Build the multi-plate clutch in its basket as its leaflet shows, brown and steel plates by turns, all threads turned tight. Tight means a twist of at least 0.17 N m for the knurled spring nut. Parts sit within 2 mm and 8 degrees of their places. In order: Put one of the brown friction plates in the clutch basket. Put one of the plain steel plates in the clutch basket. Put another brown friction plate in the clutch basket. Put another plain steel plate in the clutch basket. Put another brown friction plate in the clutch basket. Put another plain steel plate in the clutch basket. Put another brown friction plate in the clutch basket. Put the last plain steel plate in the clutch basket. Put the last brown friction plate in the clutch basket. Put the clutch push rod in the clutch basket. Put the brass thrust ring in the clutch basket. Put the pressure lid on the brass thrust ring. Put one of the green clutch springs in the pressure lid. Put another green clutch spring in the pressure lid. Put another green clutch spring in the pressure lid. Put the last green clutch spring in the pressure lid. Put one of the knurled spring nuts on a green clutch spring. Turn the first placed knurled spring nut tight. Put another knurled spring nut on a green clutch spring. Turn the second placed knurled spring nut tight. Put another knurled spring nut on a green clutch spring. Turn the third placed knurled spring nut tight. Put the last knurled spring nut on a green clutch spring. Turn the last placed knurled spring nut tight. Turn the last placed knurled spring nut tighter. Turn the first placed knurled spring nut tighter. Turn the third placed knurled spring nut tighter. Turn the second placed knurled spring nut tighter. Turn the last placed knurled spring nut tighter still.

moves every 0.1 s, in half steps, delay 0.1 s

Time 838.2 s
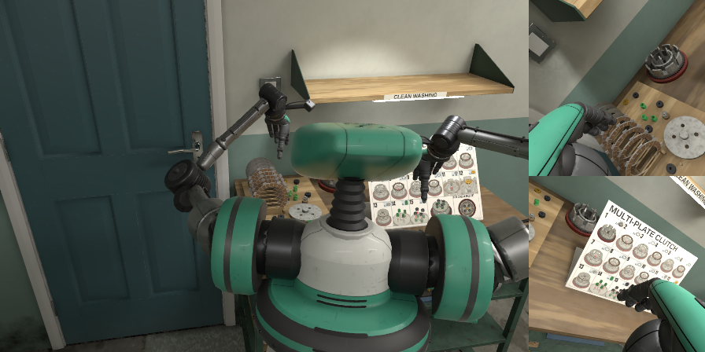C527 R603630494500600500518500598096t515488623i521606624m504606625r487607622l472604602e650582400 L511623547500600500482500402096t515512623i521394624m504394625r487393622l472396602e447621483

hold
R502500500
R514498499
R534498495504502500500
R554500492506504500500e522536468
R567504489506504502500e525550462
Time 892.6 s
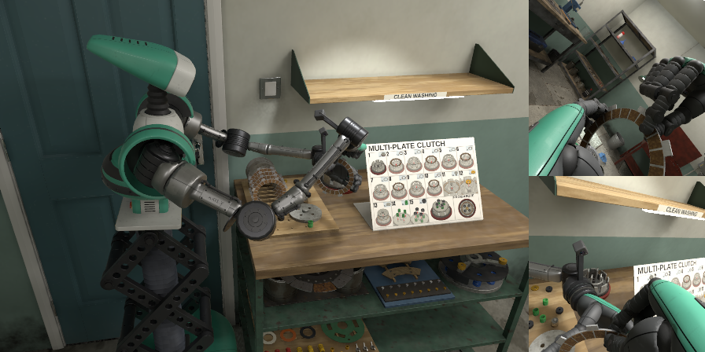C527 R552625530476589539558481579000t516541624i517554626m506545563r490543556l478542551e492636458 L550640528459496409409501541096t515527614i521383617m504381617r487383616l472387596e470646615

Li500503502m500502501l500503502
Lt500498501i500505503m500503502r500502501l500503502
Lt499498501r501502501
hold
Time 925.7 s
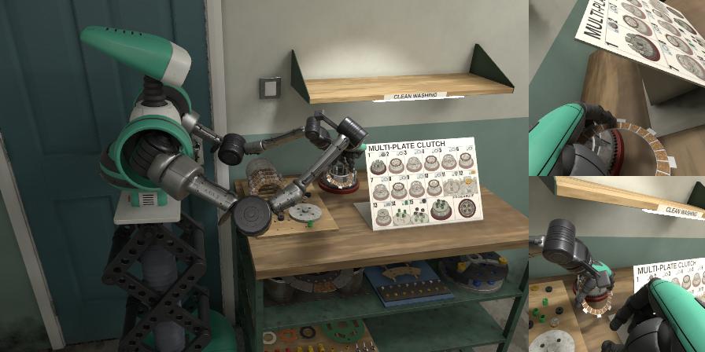C527 R552625530476589539558481579005t515533625i516561626m506544574r490540566l478539560e489632458 L565663584504600505412506454096t515518620i521395623m504385621r487382615l472396602e467648599

hold
hold
L503496511498494493500e498502516
L506492522498488485500e495504532
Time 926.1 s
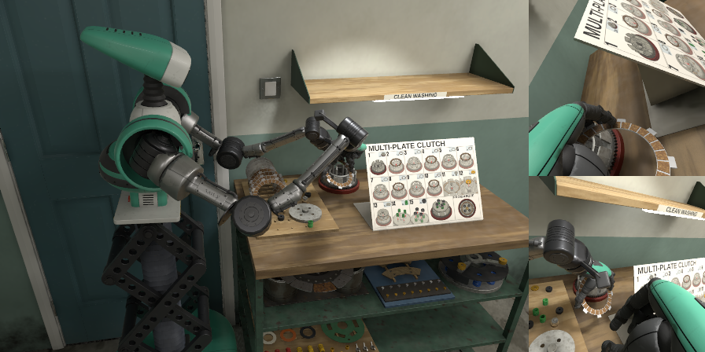C527 R552625530476589539558481579005t515533625i516561626m506544574r490540566l478539560e489632458 L565663584504600505412506454096t515518620i521395623m505385621r487382615l472396602e466649597

L509490536498484479500e490508543
L512488545495482474500e485508546
L514488547494480469500m500504501e483506547
L514488547495478467500e483504545
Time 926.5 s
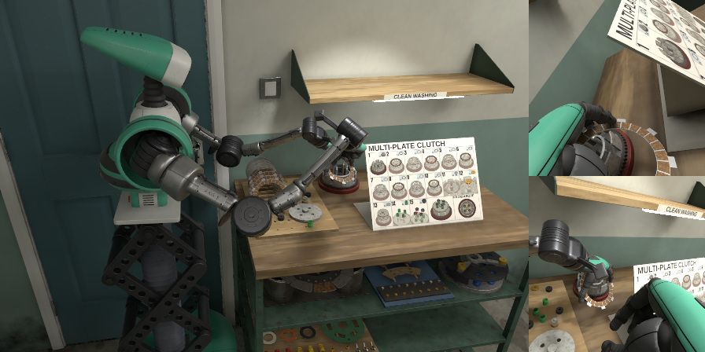C527 R552625530476589539558481579005t515533625i516561626m506544574r490540566l478539560e489632458 L567661591518598504419517444096t515518620i521395623m505385621r487382615l472396602e464650605

L514490547496478470500e484504541
L516490548496478470500e486506529
L514494547491478473500
L511500549488478476500
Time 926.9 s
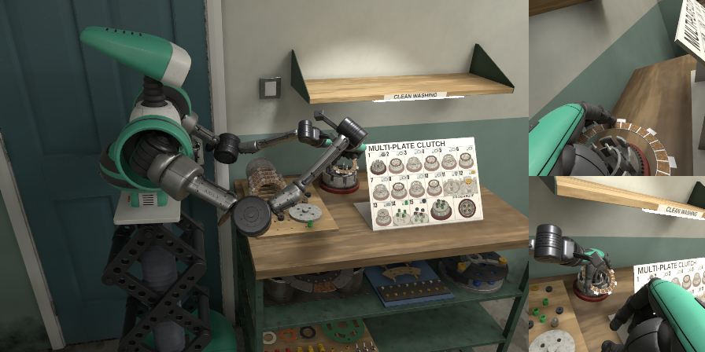C527 R552625530476589539558481579005t515533625i516561626m506544574r490540566l478539560e489632458 L571659601539592505434532432096t515518620i521395623m504385621r487382615l472396602e461651613

L509510550485478479500
L508516552482478483500
L506522552479476486500
L506522552477476485500
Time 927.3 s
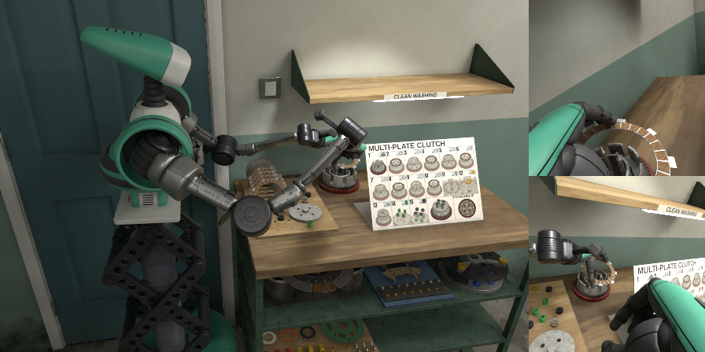C527 R552625530476589539558481579005t515533625i516561626m506544574r490540566l478539560e489632458 L574660611552585503451532419096t515518620i521395623m504385621r487382615l472396602e458654614

L507522550477476485500
L507522550479478486500e497498512
L506524545480480488500e498496514
L504524538484484489500
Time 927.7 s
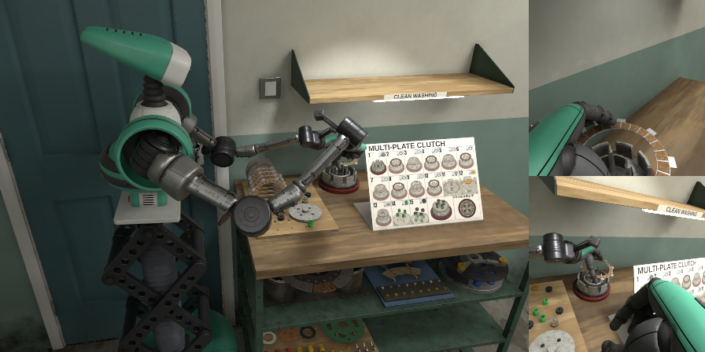C527 R552625530476589539558481579005t515533625i516561626m506544574r490540566l478539560e489632458 L576665622560580499469522408096t515518620i521395623m504385621r487382615l472396602e457655614

L502522523491490493500
L502518509497496497500
L500508500
hold
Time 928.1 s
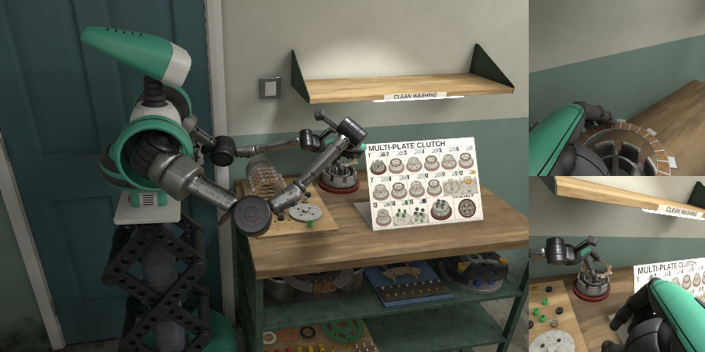C527 R552625530476589539558481579005t515533625i516561626m506544574r490540566l478539560e489632458 L577670627565576497477516404096t515518620i521395623m504385621r487382615l472396602e457655615

hold
hold
L498510506502498501500
L497522510
L497532510
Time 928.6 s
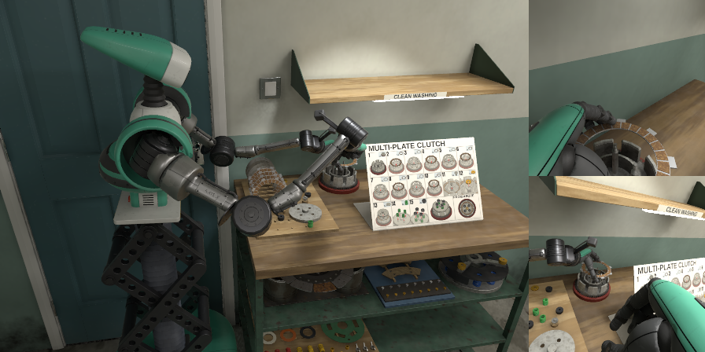C527 R552625530476589539558481579005t515533625i516561626m506544574r490540566l478539560e489632458 L577671628565576498478516404096t515518620i521395623m504385621r487382615l472396602e456655615

L497532510m500504501
L498528506502498501500
L499520502
L501510498
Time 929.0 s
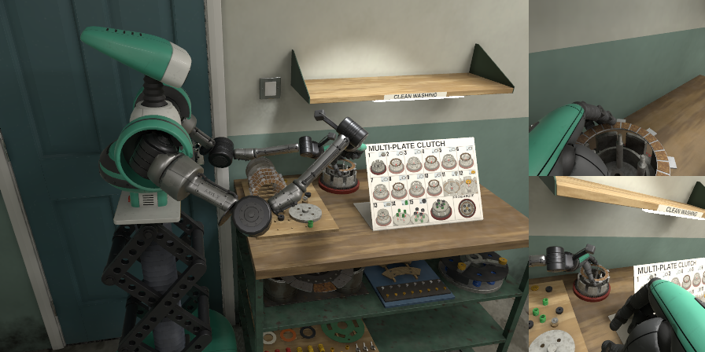C527 R552625530476589539558481579005t515533625i516561626m506544574r490540566l478539560e489632458 L576677630564577499479517404096t515518620i521395623m504385621r487382615l472396602e455656615

hold
Lt497497500
hold
Lt498498500r501504502
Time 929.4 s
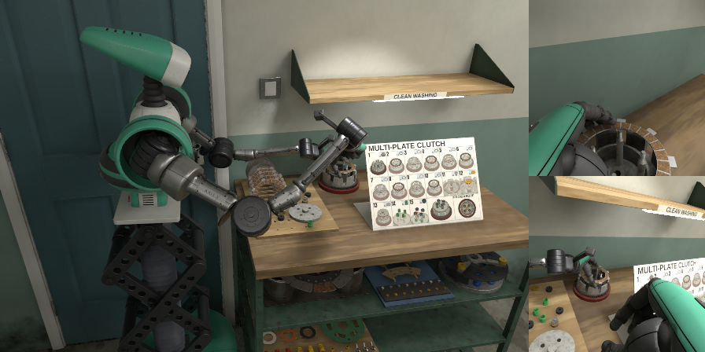C527 R552625530476589539558481579005t515533625i516561626m506544574r490540566l478539560e489632458 L576678629564577500479517404096t516518620i521395623m504385621r487382615l472396602e455656614

Lt499500500m500501500r500501501
L501500498502502501500t500501500m500499499r500499499
L501502498t500502500i500498499m500498499r500499499l500498499
Lt499502499i500497499m500498499r500498498l500497498
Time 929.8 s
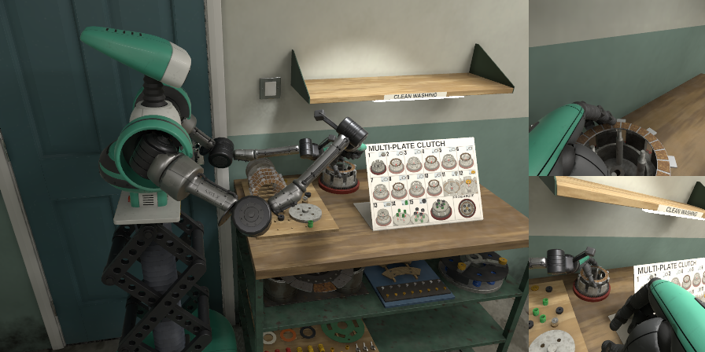C527 R552625530476589539558481579005t515533625i516561626m506544574r490540566l478539560e489632458 L577679629564577499478517404096t517518619i521395623m504384621r487381615l472396602e455656614

L500502500t497503499i500496498m500498498r500498498l500497498
L500502500t503506496i500492495m500495496r500495496l500493495
Lt500513491i500485490m500491492r501492493l499489491
L500502500t498512489i500486491m500493494r501493494
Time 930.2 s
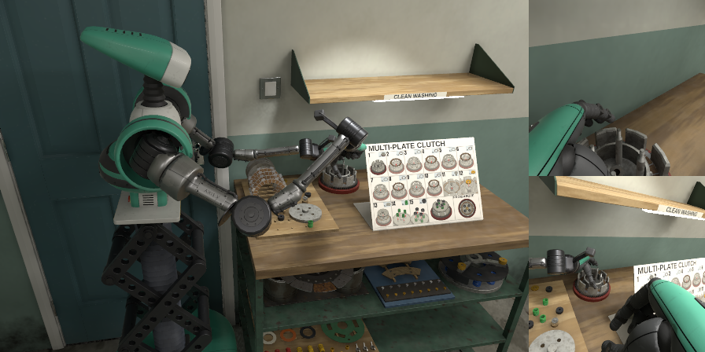C527 R552625530476589539558481579005t515533625i516561626m506544574r490540566l478539560e489632458 L577679629564577499478517404096t518522618i521390621m504381618r486378612l472391599e455656614

Lt496506495m500497497r501497498l499492493
Lt497500500r500501501l499495495
Li500499499r500503502
Lt500499501
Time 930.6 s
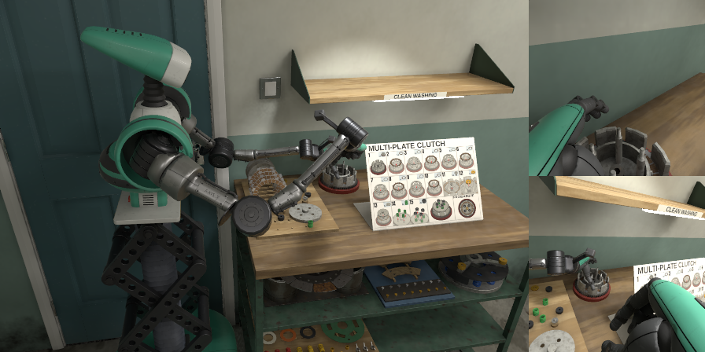C527 R552625530476589539558481579005t515533625i516561626m506544574r490540566l478539560e489632458 L577679629564577500478518404096t515533610i521376612m504374613r488372607l471380590e455657614

L500496500r500501501l500499499
L500488500
L500474500
L500458500
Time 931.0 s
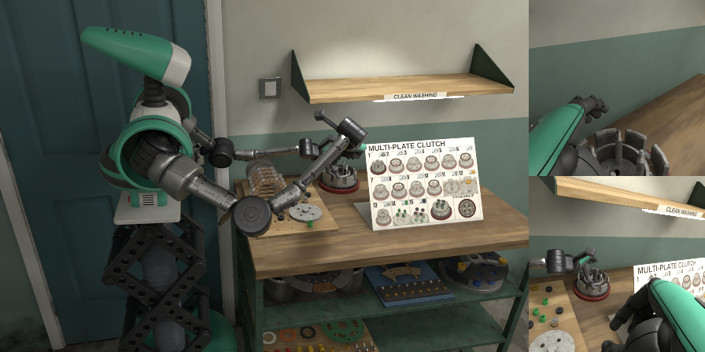C527 R552625530476589539558481579005t515533625i516561626m506544574r490540566l478539560e489632458 L577678629564577499478518404096t515532611i521376612m504374613r488374609l470379588e455656614

L500448500
L500452500e507490510
L498466499e506490510
L498482501
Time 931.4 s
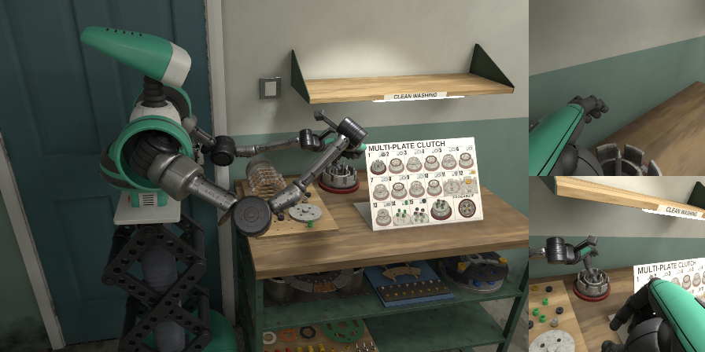C527 R552625530476589539558481579005t515533625i516561626m506544574r490540566l478539560e489632458 L577668629564577500478518404096t515532611i521376612m504374613r488374609l470379588e457655616

hold
hold
hold
R500488500t500501500i500499500 Lt500502498i500497498m500498498r500498498l500498498
R499474502
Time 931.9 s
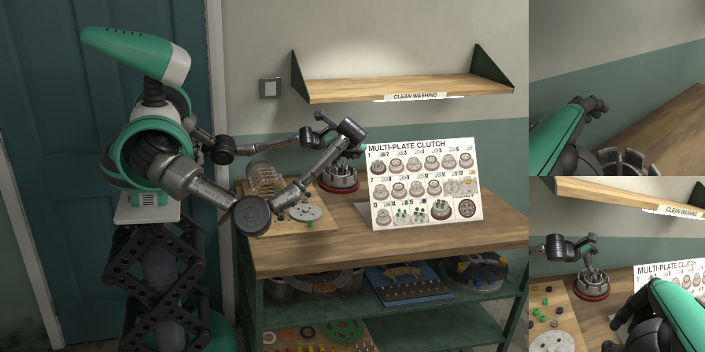C527 R552625530476589539558481579005t515533625i516561626m506544574r490540566l478539560e489632458 L576667629564577500478518404096t515532611i521376611m504374613r488374609l470379588e457654616

R496460505500498500500 L500500500t500502498
R489458509500496500500
R468480518500486500500 L501496496
R446510531500474500500 L501492488502502499500
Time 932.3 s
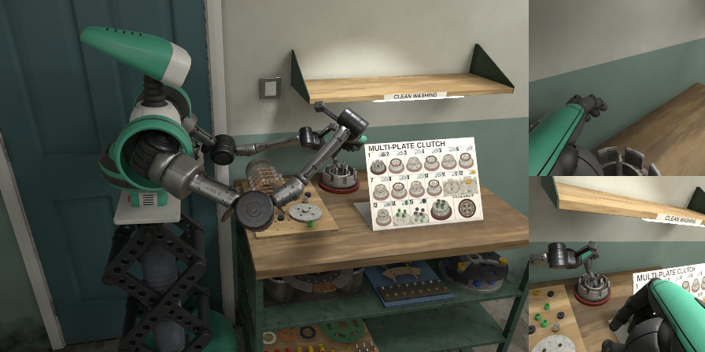C527 R551619531475589539557481580003t515533625i516560626m506544574r490540566l478539560e491629459 L577667629564577500478518404096t515534609i521373610m504372611r487372607l470377586e457654616

R424538541499466502500 L505478466506508500500
R412554546499462502500 L507464444512514501500
R408560547502460501500 L512446420516520502500
R406562547502458501500 L514438406520526501500e522480494
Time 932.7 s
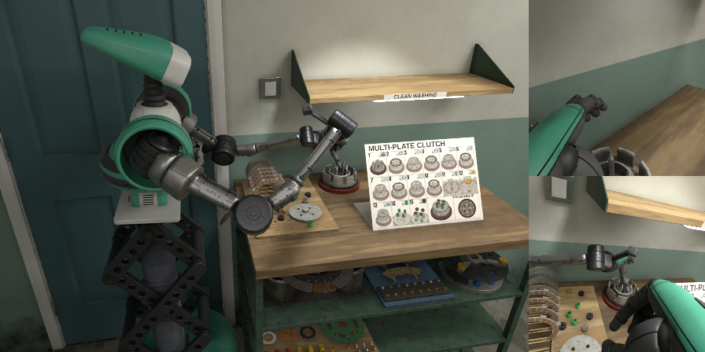C527 R539623537468589533541481589003t515533625i516560626m506544574r490540566l478539560e489634461 L577664624564577499474521406096t515534609i521373610m504372611r487372607l470377586e458654615

R406560548499458502500 L516434399522528502500e529468502
R408560549499460502500 L515434400522528502500e532460503
R417554545500464500500 L515434400520528503500e537456496
R430546537500470500500 L513436400520526503500e536460483
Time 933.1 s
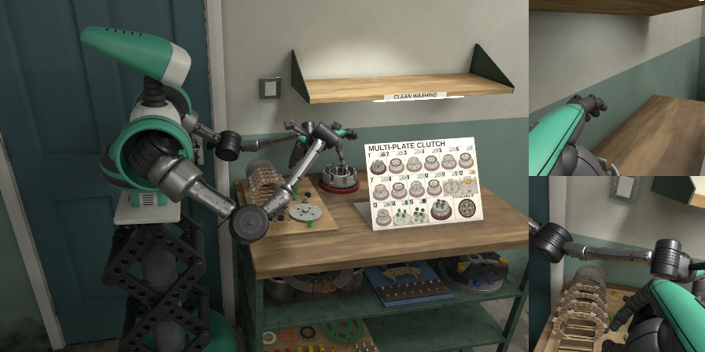C527 R517638548459589521510482598003t515533625i516560626m506544574r490540566l478539560e486643465 L581650602563578500456535418096t515534609i521373610m504372611r487372607l470377586e464648614

R454530525499480502500 L514436398520526501500e535464472
R475516514501490502500 L514434398520528501500
R489504516502496501500 L508430403517530505500
R493502527 L500428411514532508500
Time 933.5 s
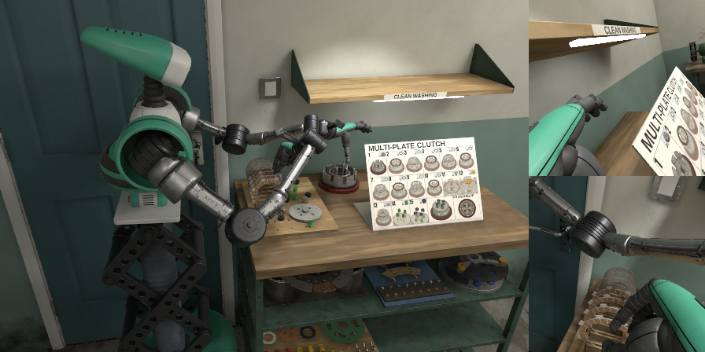C527 R507645554456589514494482598003t515534625i516560626m506544574r490540566l478539560e484647469 L584636581561579500441546434096t515534609i521373610m504372611r487372607l470377586e471640608

R491502556 L483420427510536515500
R486506587 L467412441504540524500
R482506609 L454406450498544529500e523436506
R482508617e521474566 L449404451497546532500e524418511
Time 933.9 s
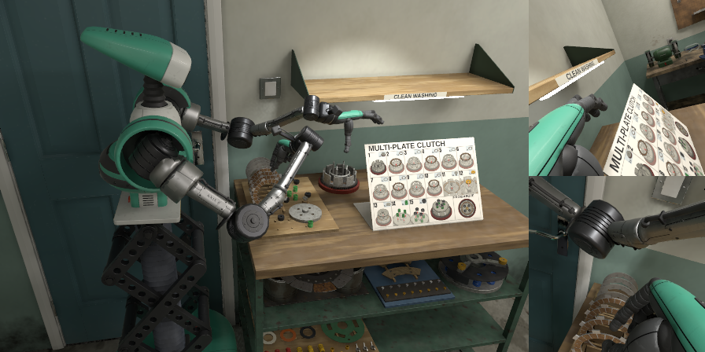C527 R505646565455588514494481598003t515533625i516560626m506544574r490540566l478539560e485647476 L580620564551586492421542455096t515534609i521373610m504372611r487372607l470377586e476631604

R483510614501500498500e519468566 L449402453499546533500e523412498
R483516605e510478569 L449402451497546532500
R485524591 L450404447497546532500e516400473
R487532575 L450406449499546535500e507386469
